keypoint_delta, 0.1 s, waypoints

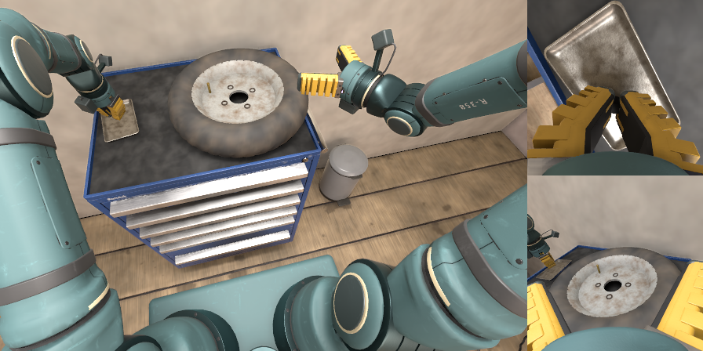R 111 332 455, -71 7 70, 70 2 71, 87. L -418 528 523, -7 98 17, 95 11 -28, 3. Camera 574, 0 86 51, 100 0 0

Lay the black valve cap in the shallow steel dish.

R500500500 L495517510505502480513505478
